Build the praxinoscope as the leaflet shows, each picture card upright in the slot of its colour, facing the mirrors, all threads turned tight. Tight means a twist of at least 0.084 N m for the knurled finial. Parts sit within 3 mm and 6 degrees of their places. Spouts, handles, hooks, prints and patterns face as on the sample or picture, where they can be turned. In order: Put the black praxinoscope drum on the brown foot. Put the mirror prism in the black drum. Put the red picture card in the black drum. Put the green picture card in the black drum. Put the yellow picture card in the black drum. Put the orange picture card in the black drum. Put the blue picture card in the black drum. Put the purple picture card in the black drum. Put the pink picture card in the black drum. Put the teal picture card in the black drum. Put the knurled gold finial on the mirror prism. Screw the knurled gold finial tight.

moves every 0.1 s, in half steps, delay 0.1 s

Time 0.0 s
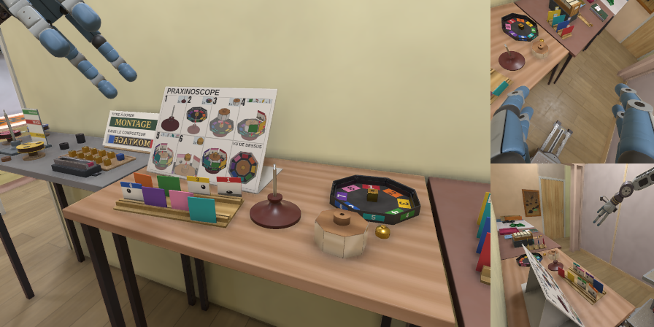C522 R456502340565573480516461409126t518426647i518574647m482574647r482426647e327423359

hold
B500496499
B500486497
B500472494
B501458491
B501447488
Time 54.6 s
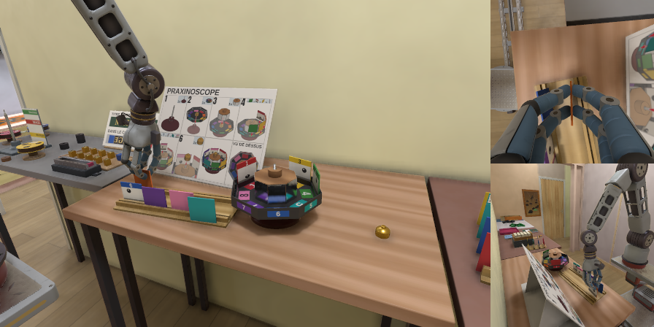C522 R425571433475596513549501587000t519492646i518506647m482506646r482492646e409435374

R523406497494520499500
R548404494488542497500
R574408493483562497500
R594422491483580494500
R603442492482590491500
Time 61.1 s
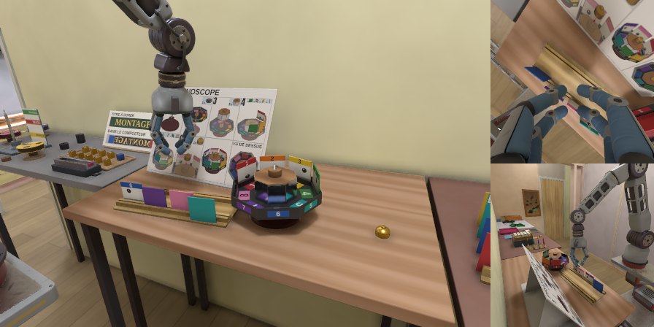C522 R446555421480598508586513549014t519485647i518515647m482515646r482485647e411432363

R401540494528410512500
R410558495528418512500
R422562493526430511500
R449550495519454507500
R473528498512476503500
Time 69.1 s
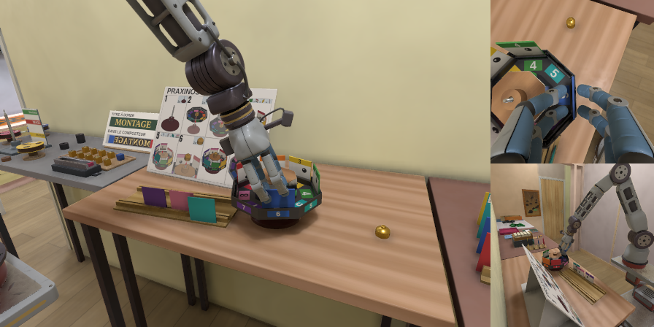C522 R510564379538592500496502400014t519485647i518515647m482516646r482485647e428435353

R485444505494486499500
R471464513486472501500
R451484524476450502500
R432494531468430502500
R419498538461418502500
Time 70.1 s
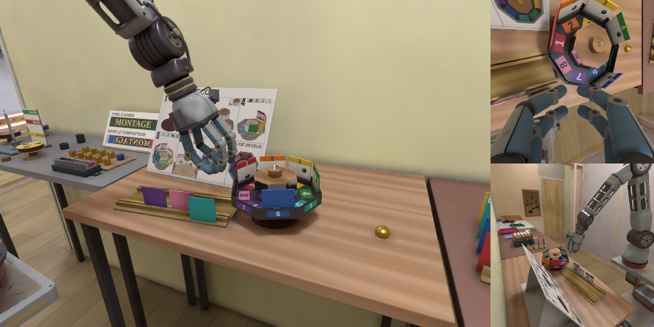C522 R478555393537593495586464464014t519485647i518515647m482516646r482485647e407428353

R415500540461414507500
R415502540462412510500
R414502539461412511500
R415504540461412511500
R415520540462412512500
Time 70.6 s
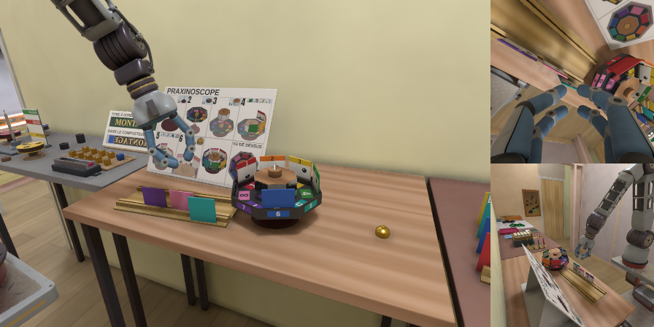C522 R456555403536593490584473548014t519485647i518515647m482516646r482485647e399427356

R416540538464414513500
R423556535467422513500
R435560531470432510500
R455548520481454508500
R475530511491476504500
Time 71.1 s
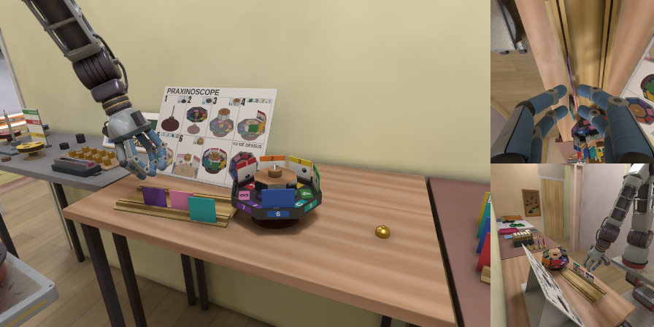C522 R438568411535593487538499592014t519485647i518515647m482516646r482485647e397431370

R491512504496490502500
hold
hold
hold
hold
R500514500
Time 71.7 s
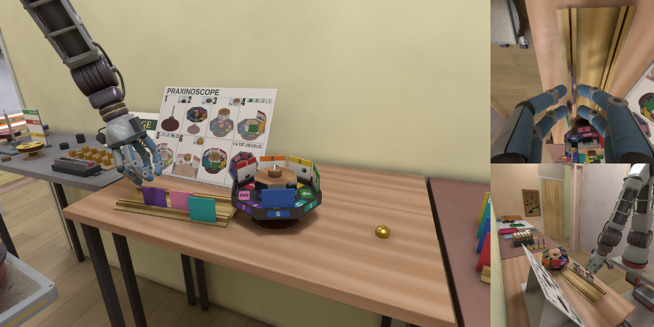C522 R437569411534593487534501594014t519485647i518515647m482516646r482485647e397432371

R500528500
R500540500
R500542500t500503500i500498500r500502500
R500534500t500506500i500494500m500496501r500505500
R500522500
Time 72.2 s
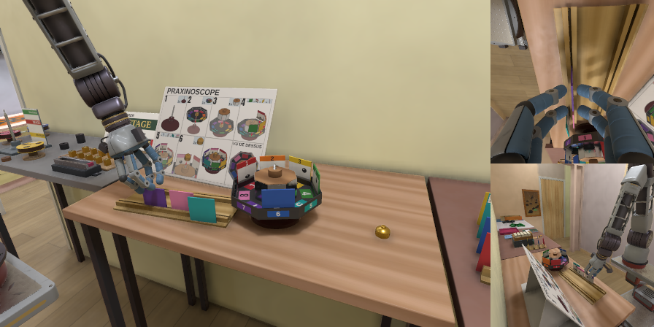C522 R437577411534593487534501594012t519486647i518514647m482516646r482486647e400436379

Rt500506500i500494500m500495500r500505500
Rt500506500i500494500m500494500r500505500
Ri500494500m500494500r500505500
Rt500500499i500499499m500494500r500505500
Rt500505498i500493497m500495498r500504498
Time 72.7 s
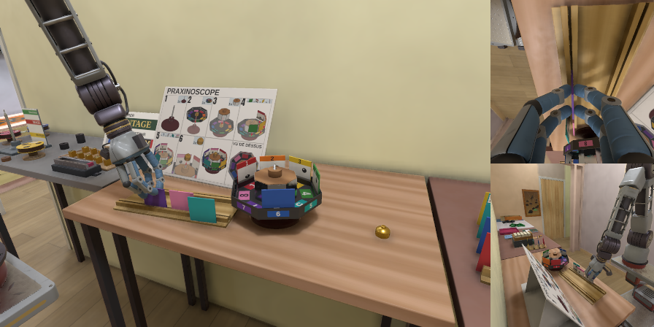C522 R437579411534593487534501594000t519493648i518509648m482509647r482492647e400436380

Rt500511495i500486493m500489494r500511494
Rt500516493i500479490m500482490r500518490
R500492500t500516492i500478488m500481489r500519489
R500476500m500481490r500518490
R500450500
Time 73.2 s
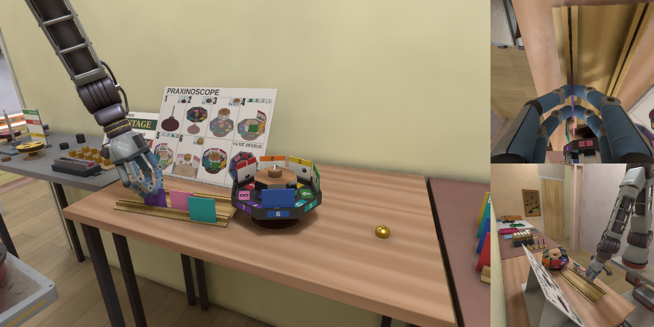C522 R437578411534593487534501594000t519494647i518507647m482507646r482494646e400435378

R501428498i500479489r500518491
R509414496500502500500
R521410492500506500500
R546412481500512500500
R572420469500518500500
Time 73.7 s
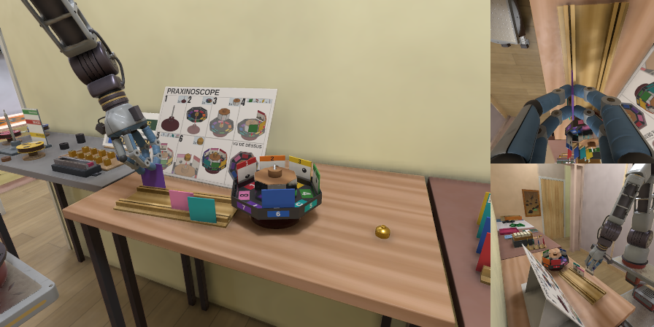C522 R439560411534593487536500593000t519494647i518507647m482507646r482494646e395429364

R599446459500524500500
R612470453500526500500
R619490450500528500500
R617496449498528499500
R618502452498528499500
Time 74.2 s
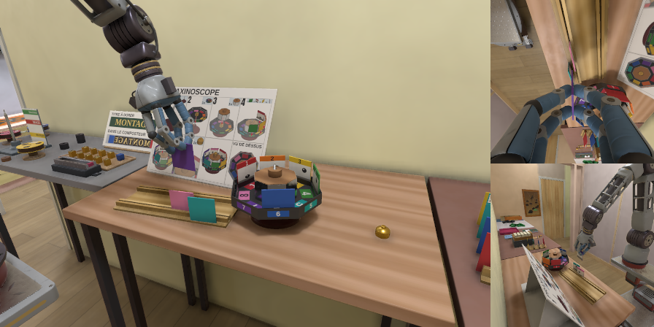C522 R466548399529594480556500583000t519494647i518507647m482507646r482494646e404428356

R615506452498526499500
R603510457499524497500
R584512464498520496500
R556508477498514496500
R530506490
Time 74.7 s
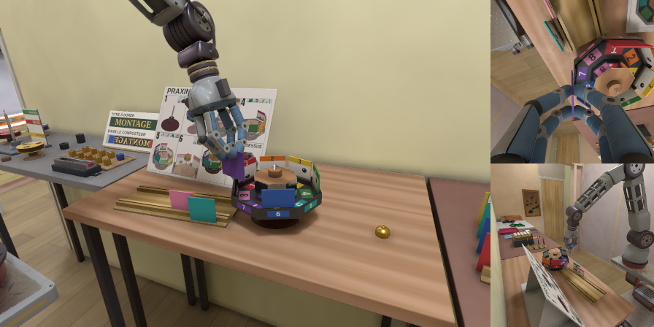C522 R492550388525593473573501569000t519494647i518507647m482507646r482494646e418433359

R509500496
R503500499
R500500500
hold
hold
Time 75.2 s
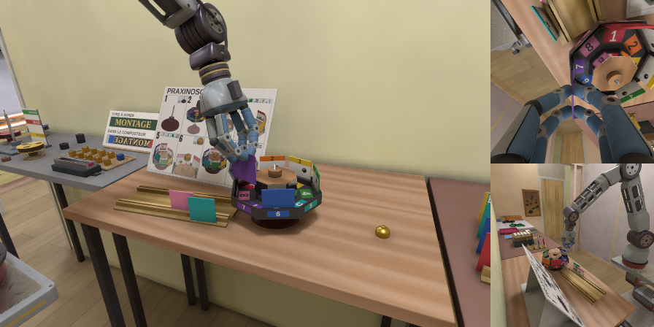C522 R494550387525593472573500568000t519494647i518507647m482507646r482494646e419433360

hold
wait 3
R500512500502500501500
R500524500503500502500
R501540498
R500546500502498501500
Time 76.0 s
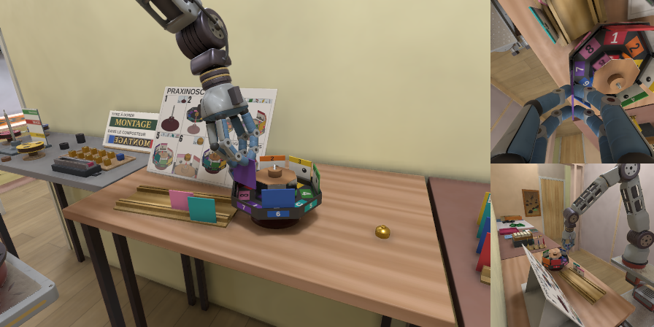C522 R494554387524593474573500568000t519494647i518507647m482507646r482494646e421434361

R502548501
R500540500
R498534499
R497528498501500498500t500511494i500484492m500486493r500514493
R498522499502500497500t500504498i500494498m500495498r500505498
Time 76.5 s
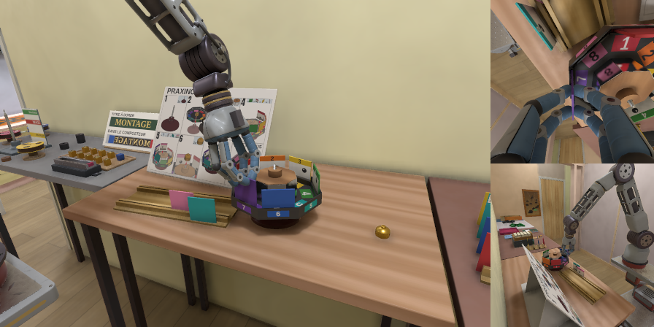C522 R494565387525594475573500569000t519494647i518507647m482507646r482494646e426438364

R500516500t500499500i500501500m500501500r500499500
R500510500503500499500
R502508501t500499500
Ri500500499m500500499r500499500
Rt500497500i500503500m500503500r500497500
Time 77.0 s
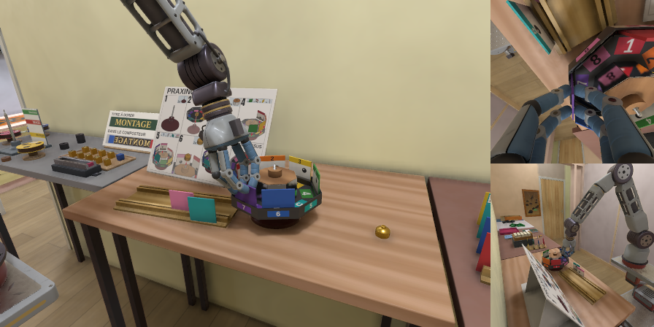C522 R494567387526594476573498569002t519492647i518509647m482509646r482492646e427438365

Rt500493500i500507500m500507500r500493500
Rt500493499m500507500r500493500
Rt500496499i500503499m500504500r500496500
Rm500501500
Rm500499500
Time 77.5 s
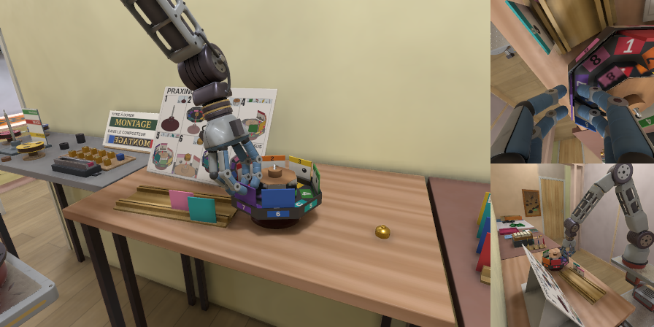C522 R494567387526594476573498569014t519485646i518515646m482516646r482485646e427438365

R500498500
hold
hold
hold
R500492500
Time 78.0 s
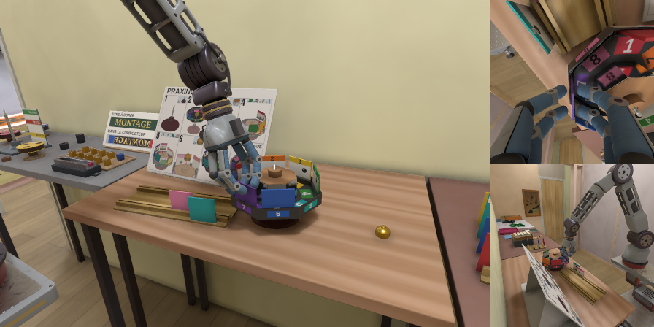C522 R494567387526594476573498569014t519485646i518515646m482515646r482485646e427438365

R500480500
R498458499
R495442501
R481446508501494505500
R463466520503486511500
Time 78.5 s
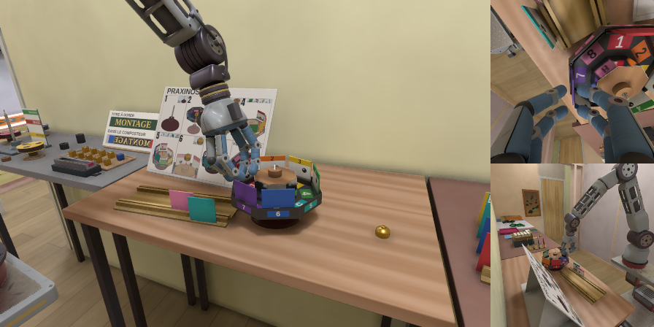C522 R493557388525594477572498570014t519485646i518515646m482515646r482485646e421434360

R434488532508476519500
R407506542511468525500
R394530548514464527500
R389552552516462528500
R397564548516464524500
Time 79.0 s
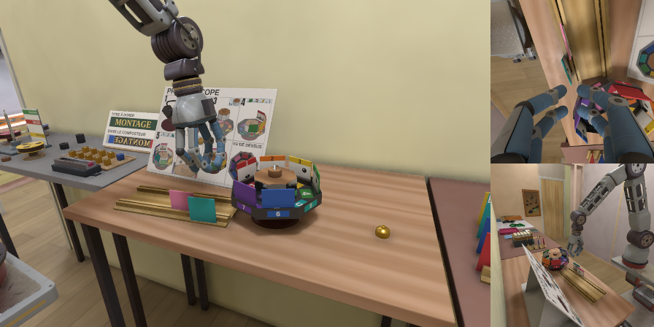C522 R469561399510599491550503587014t519485646i518515646m482515646r482485646e414431360

R414564539515468521500
R445548525511480513500
R471528513507490509500
R488512504
hold
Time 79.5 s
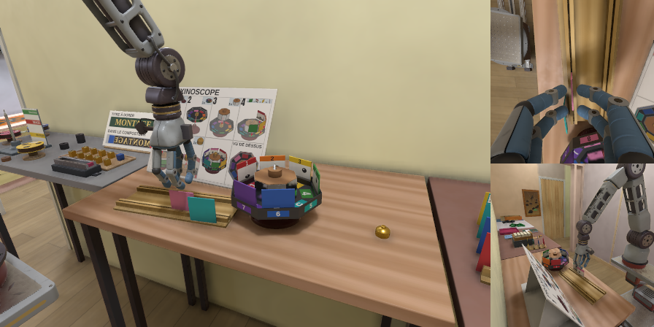C522 R456571405500600499535501594014t519485646i518515646m482515646r482485646e415433364

hold
hold
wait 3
R499508502500498500500
R499518502
R499528502500498500500
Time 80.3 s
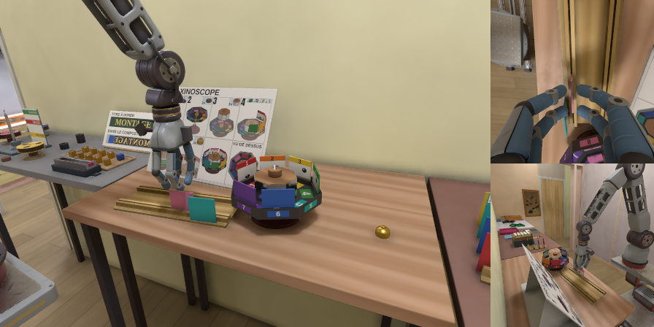C522 R456572405500600500534500594014t519485646i518515646m482515646r482485646e415433365

R500530500t500501500i500499500m500499500r500501500
R500524500t500504500i500496500m500496500r500504500
R500514500
R500506500t500504500i500496500m500496500r500504500
R500502500t500504500i500496500m500496500r500504500
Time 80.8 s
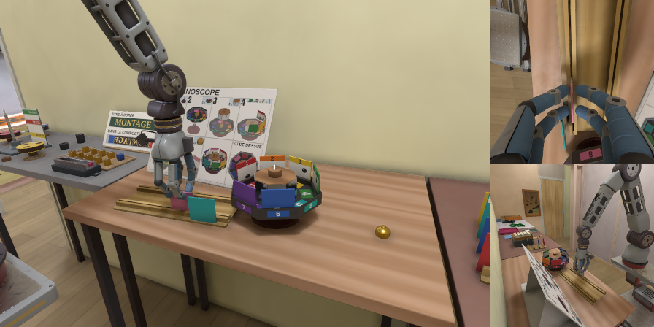C522 R455578405500600500534501594007t519488646i518512646m482512646r482488646e419436368

Rt500504500i500496500m500496500r500504500
Rt500504500i500496500m500495500r500505500
Rt500502500i500495500m500495500r500505500
Rt500503499i500495498m500495498r500505498
R500500500t500508496i500488494m500488494r500512494
R500492500t500513493i500482489m500482489r500518489
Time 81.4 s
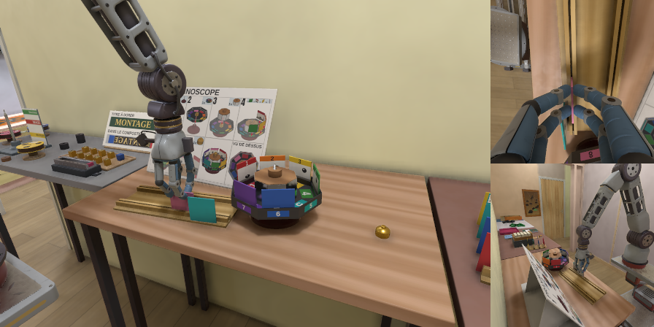C522 R455578405500600500534500594000t519492647i518508647m482508647r482492647e419436368

R500476500i500482490m500482490r500519490
R500448500
R500426500r500517491
R505412499500506500500
R516410500500518500500
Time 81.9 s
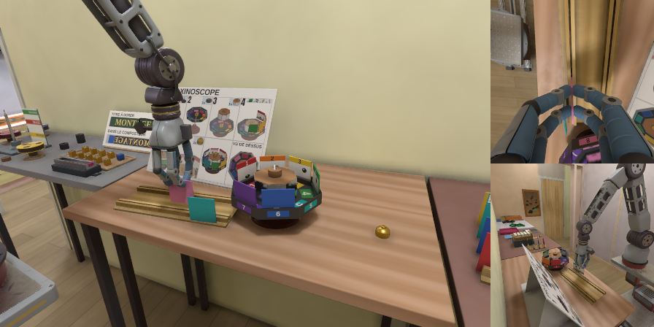C522 R455568405500600500534500594000t519493646i518507646m482507646r482493646e413432363

R536412498500538500500
R555422498499560502500
R574446498499578502500
R583472498500588500500
R585494498500592500500
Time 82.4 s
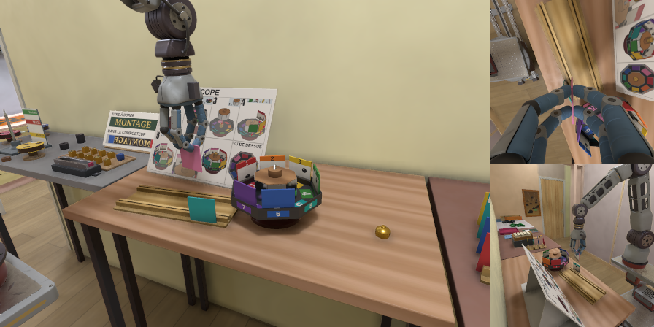C522 R469547405499600500574501567000t519493646i518507646m482507646r482493646e411430356

R584502499500590500500
R575508499500580500500
R562510498498568499500
R540508499498546499500
R521506501501524498500
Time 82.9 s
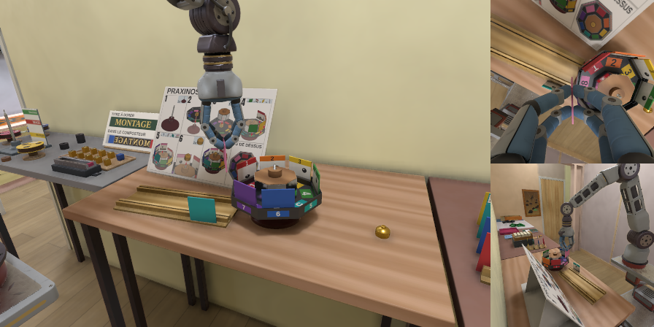C522 R486548404499600500600501507000t519493646i518507646m482507646r482493646e422434359

R507502500501508498500
hold
hold
hold
hold
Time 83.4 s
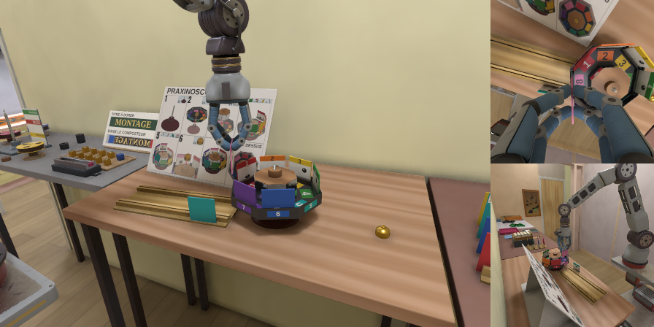C522 R489549404500600500600500496000t519493646i518507646m482507646r482493646e424435360

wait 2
R500512500
R500524500
R502540501
R502546501
R502548501501500498500
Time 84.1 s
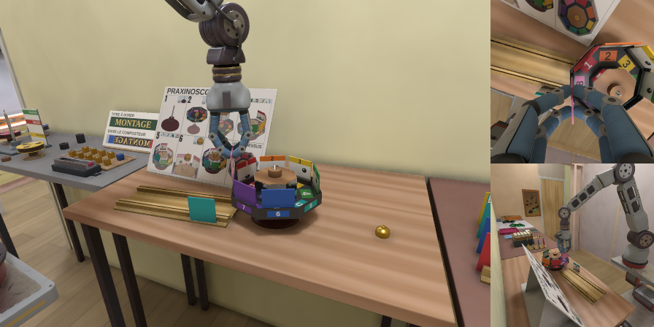C522 R489554405499600500600501497000t519493646i518507646m482507646r482493646e425436361

R498540499
R498534499
R498528499499500497500t500509496i500487494m500487494r500514494
R498522499t500503499i500495498m500495498r500505498
R497516501499500497500t500499500i500501500m500501500r500499500
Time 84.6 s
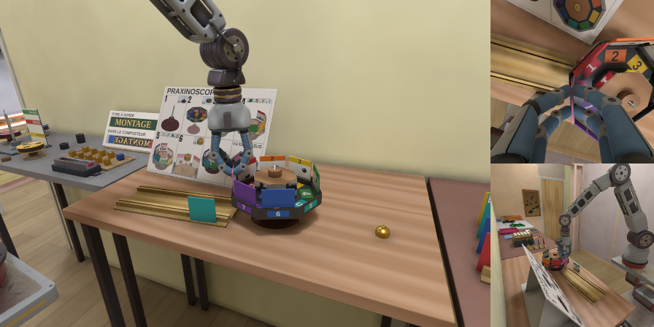C522 R489564404501600500600499497000t519493646i518507646m482507646r482493646e430439364

R500512500
R502506501501500498500t500499500
Ri500500499m500500499r500499500
R500500500t500497500i500503500m500503500r500497500
Rt500494500i500506500m500506500r500494500
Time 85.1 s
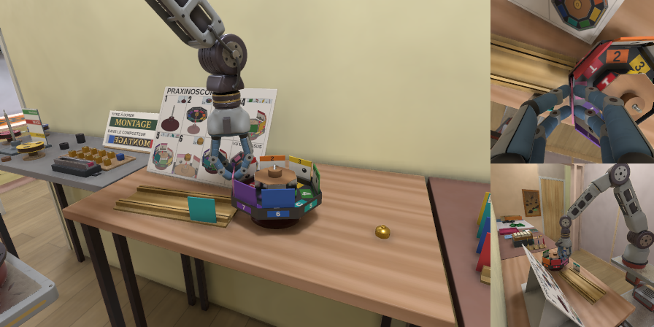C522 R489566404502600500600498497002t519491646i518509646m482509646r482491646e430440365

hold
hold
R500492500
R500480500
R500458500
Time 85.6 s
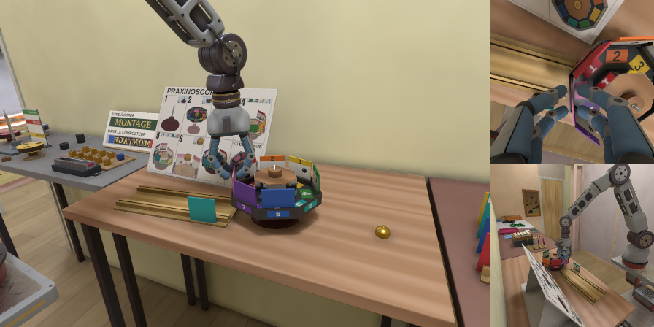C522 R489565404502600500600498497013t519485646i518515646m482515646r482485646e430440364

R498444499500498500500
R492448498498486496500
R484464495495472492500
R469482489491450488500
R458494484487432483500
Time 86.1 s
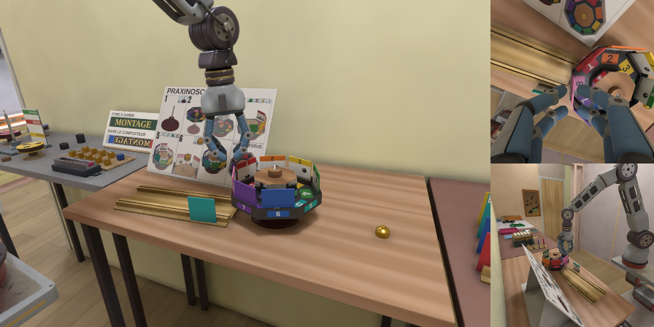C522 R486554403508600498598493517014t519485646i518515646m482515646r482485646e421434360

R452504483481420481500
R450512482476416481500
R449532481474414482500
R449550481471416482500
R454562484471426487500
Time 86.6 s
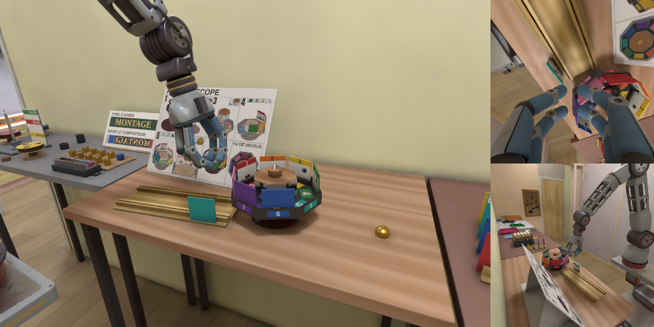C522 R475558398526596492564489576014t519485646i518515646m482515646r482485646e411430358

R462560486473440491500
R476546493481462493500
R487526494489480496500
R495510497497492498500
R498502499
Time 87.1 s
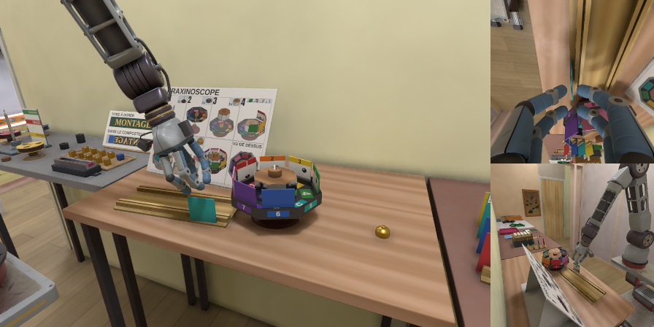C522 R468569396537592488530501596014t519485646i518515646m482515646r482485646e411432364

hold
hold
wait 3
R501514498
R503530499
R503542499
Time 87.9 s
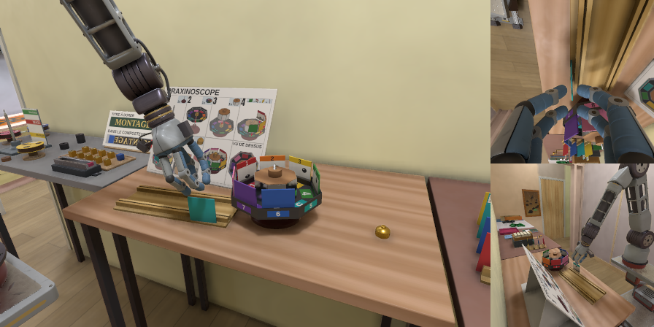C522 R468571395537592488529500596014t519485646i518515646m482515646r482485646e413433366

R500544500t500501500i500499500m500499500r500501500
R498536499t500505500i500496500m500496500r500505500
R498522499
R500508500t500505500i500496500m500496500r500505500
Rt500505500i500496500m500496500r500505500
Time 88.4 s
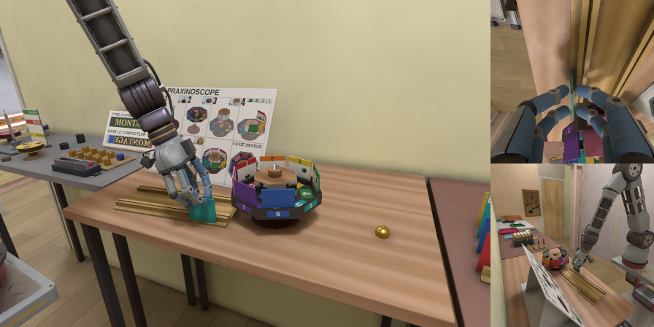C522 R469579395537592488529500596006t519490646i518512646m482512646r482489647e417437372

Rt500504500i500496500m500496500r500505500
Rt500504500i500496500m500496500r500505500
Rt500502499i500497499m500497499r500503499
Rt500507496i500490495m500490495r500510494
R500498500t500512494i500483491m500483491r500517491
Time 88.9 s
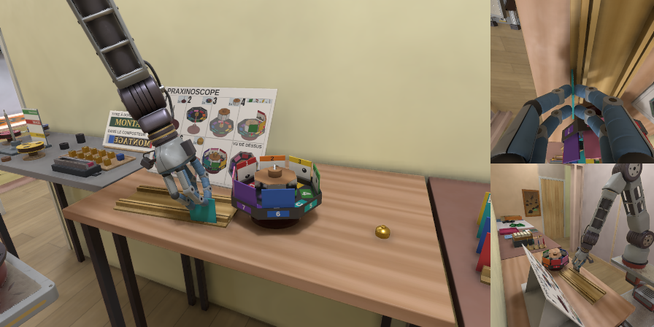C522 R469579395537592488529500596000t519493647i518509647m482509647r482493647e417437372

R500490500t500513493i500481490m500481490r500519490
R500476500i500482491m500482491
R500450500
R500424500
R503410499
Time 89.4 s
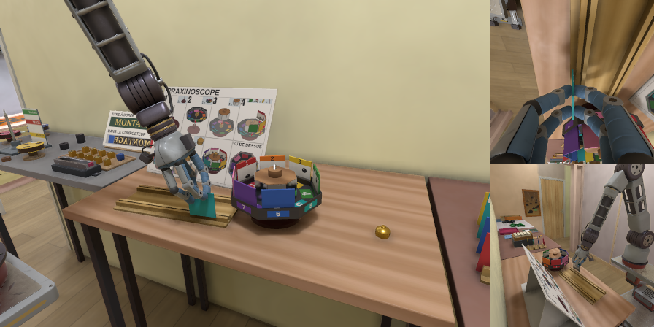C522 R469572395537592488529500596000t519495646i518508646m482508646r482494646e411432365

R511408497499496502500
R535408493498484503500
R559412487500470504500
R581434481500458504500
R593458477500452504500
